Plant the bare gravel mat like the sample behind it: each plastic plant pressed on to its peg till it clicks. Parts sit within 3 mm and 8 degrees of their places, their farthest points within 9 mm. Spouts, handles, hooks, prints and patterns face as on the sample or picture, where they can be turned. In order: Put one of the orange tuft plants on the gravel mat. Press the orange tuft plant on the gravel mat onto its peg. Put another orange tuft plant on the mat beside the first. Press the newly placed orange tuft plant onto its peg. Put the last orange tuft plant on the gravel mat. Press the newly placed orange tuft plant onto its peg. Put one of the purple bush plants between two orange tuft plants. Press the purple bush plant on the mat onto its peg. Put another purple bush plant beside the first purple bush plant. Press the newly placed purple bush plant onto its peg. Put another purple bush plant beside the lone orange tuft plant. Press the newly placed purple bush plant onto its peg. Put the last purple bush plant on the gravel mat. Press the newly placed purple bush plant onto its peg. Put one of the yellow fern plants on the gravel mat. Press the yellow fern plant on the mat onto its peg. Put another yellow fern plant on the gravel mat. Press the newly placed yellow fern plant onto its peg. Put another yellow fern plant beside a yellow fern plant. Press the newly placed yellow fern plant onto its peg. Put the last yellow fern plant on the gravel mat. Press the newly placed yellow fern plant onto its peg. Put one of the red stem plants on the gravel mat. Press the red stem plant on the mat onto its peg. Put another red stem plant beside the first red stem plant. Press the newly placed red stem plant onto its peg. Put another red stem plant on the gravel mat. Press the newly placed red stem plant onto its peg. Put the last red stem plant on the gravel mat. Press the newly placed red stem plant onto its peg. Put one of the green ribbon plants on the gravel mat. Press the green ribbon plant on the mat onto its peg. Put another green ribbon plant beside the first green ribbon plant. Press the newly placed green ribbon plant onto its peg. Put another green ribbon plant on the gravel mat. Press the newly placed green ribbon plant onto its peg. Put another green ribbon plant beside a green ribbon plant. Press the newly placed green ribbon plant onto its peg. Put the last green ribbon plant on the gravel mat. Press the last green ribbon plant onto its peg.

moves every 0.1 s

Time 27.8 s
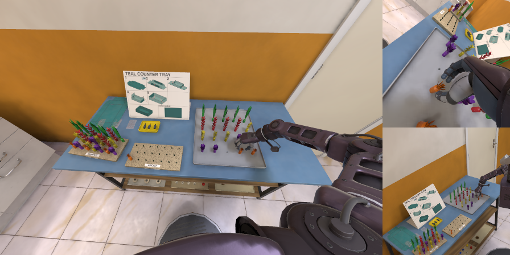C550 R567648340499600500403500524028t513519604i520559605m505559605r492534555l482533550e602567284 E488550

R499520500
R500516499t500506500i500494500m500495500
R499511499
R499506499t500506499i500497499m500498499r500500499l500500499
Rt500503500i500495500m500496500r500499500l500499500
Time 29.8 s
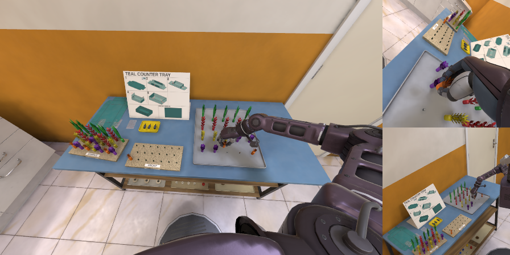C550 R537633338500600500403500524008t513528604i520549605m505550604r492534549l482533545e601563288 E488550

R440493493
R440495493e476503529
R440497494i499494498r499501499l500501499e472503531
R440498494
R440500493
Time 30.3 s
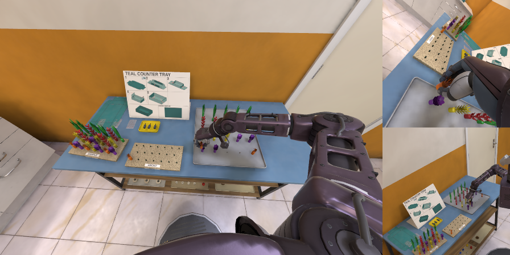C550 R508631335500600500403500524008t512529604i520549605m505550605r491534548l482534543e588565302 E488550

R440501493
R440503493
R440504493t502509497r500501499l500501499
R440505493t502510497m500496498
R441506494t502511496i499493498m500495498e451513517
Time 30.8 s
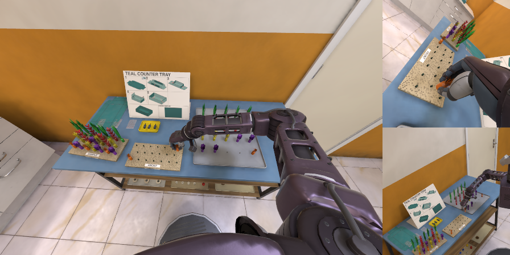C550 R479633332500600500403500524008t513529604i520549605m505549604r491535547l482535543e568572314 E488550

R441508493r500501500e447512514
R442509494
R442512493
R445513494
R451515494
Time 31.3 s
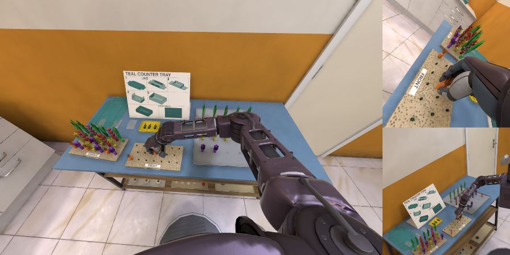C550 R452639330500600499403500524008t513529604i520549606m506549604r492536547l482536543e542579319 E488550

R457515495
R467517496
R476517497
R487515498
R494511498t501509497i499494498m499496498
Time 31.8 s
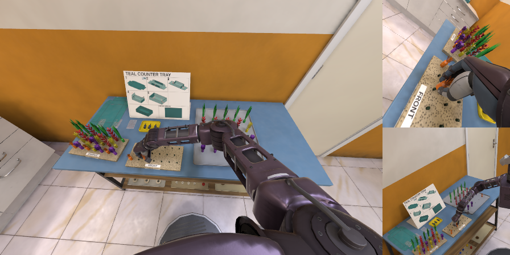C550 R439647329500600500403500524008t513529604i520549606m506549604r492536547l482535543e526584316 E488550

R499506499t501507498i499495498m499497498
hold
hold
R500500499m500498499
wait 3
R500500499
hold
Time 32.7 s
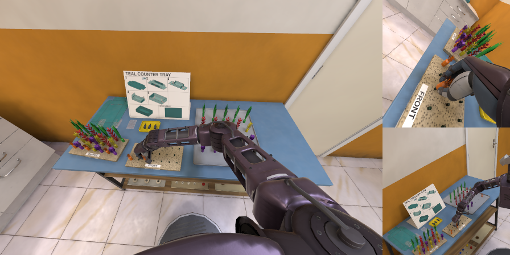C550 R439648329500600500403500525008t513528604i520549605m505549604r492536547l482535543e526585315 E488550

hold
R500501498
R501502498
R501506498
R500508499e498501500
R499507499
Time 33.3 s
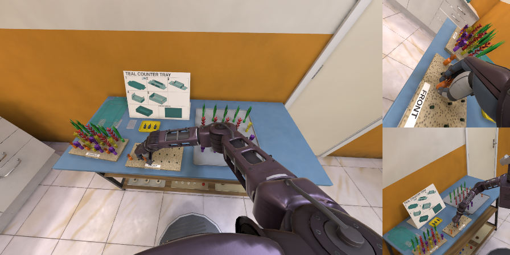C550 R440650328500600500403500525008t513528604i520549605m505549604r492536547l482535543e526586315 E488550

hold
hold
hold
R500501499t501504499i499497499m500499500
R500502499t499500500i500499500m500499500
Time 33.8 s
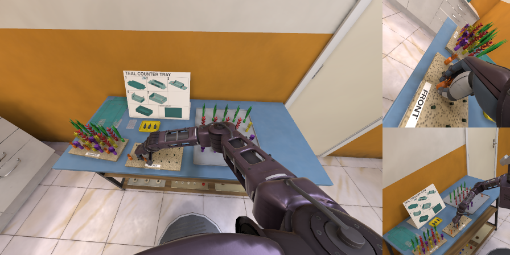C550 R440651328500600500403500525009t513528604i520550605m505550604r492536547l482535543e525586315 E488550

R499501500t500498500i500502500m500502500
R499499500t500496500i500504500m500504500
R500493500t500492500i500510500m500509500r500500501l500500501
R500488499m500508501r500497503l501498503
R500481499i500506500r500498505l500499503
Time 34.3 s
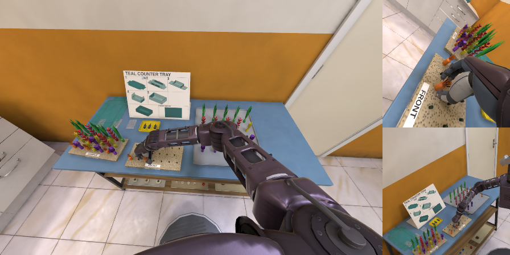C550 R440648329500600500403500525025t512520604i520559605m505558605r492534549l482534544e526585315 E488550

R499477499t500506500i500494500m500497501r500498508l501498507
R500478499t500506500i500494500r500500506
R501482498i500494500m500495500
R501489497t500504500i500494500m500495500l500500501
R500493498t500503500i500494500m500495500
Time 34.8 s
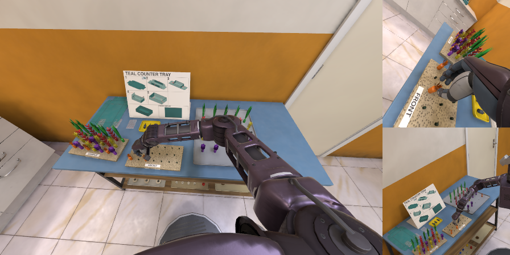C550 R440640328500600500403500525013t512527604i520551606m505552605r492534556l482533550e528581317 E488550

Rt500503500i500494500m500495500
R499500499t500504501m500495500
R500503499t500504500
R500505499t500503499i499498499m500498499
R500507499t500502500i499500500m500499500
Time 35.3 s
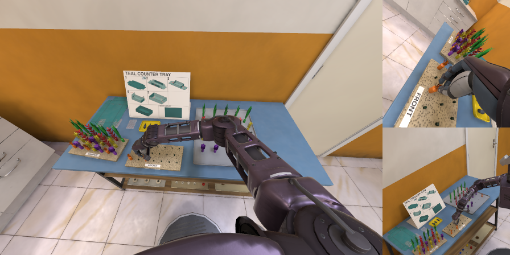C550 R440641328500600500403500525002t513532604i520546605m505547605r492534556l482533550e528581317 E488550

R499509499
R499511499i500501500
R500515499
Ri501504501m501502501
R502514500m501504502
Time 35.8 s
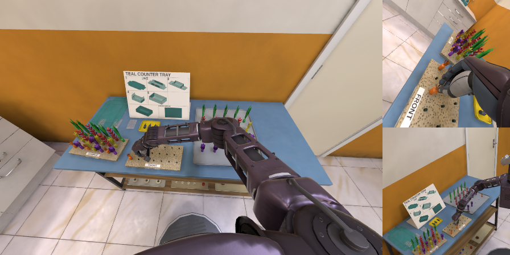C549 R439642329498600500403498524000t512531605i519543603m505543604r492534556l482533550e526583317 E488550

Rt500501499i502507502m501505502
Ri502507503m501506503
Ri502508503
R502509499i502509504m501507504
R502503499m501508504
R503495500t500487500i502523503m501522503
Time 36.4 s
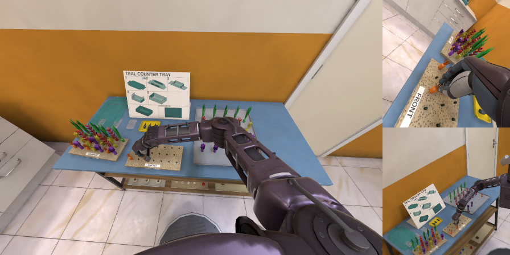C549 R440642329499600500403499525002t512532604i520546605m506547605r492534556l482533550e527582317 E488550

R504487500t500487500i502526501m501523501
R512479500t500489500i500516499m500521499e515485507
R527475501i499500499m499502499e529481509
R543476502i499493499m499494499
R554480504m499491500
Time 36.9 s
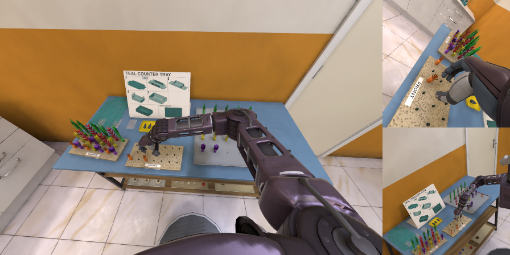C550 R452632329500600500403500525031t512519604i520562605m506563605r492534556l482533550e538576320 E488550

R559484504
R561489504
R562491504i500499500
R562493504e557484484
R563495504e555483480
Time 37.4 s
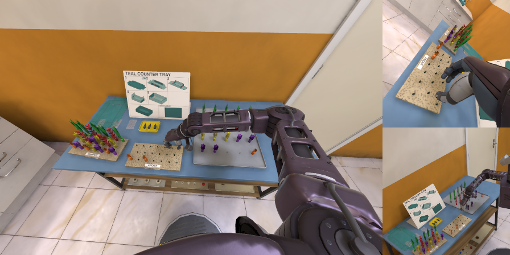C550 R482627331499600500403499525028t512519604i520559605m505560605r492534556l482533550e566570315 E488550

R562497504
R562499505
R562500505
R562501504
R561501504
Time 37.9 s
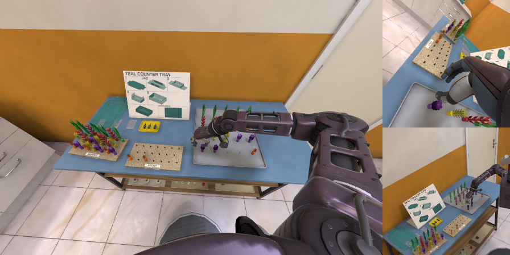C550 R512627334499600500403499525028t512519604i520559605m505560605r492534556l482533550e589564302 E488550

R562502504
R561503504
R562504505
R560505505
R561506505
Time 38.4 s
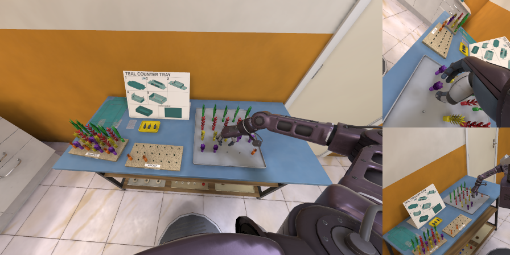C550 R542629336499600500403499525028t512519604i520559605m505560605r492534556l482533550e602561285 E488550

R561507505
R561508505
R560511504
R556512504
R551513504
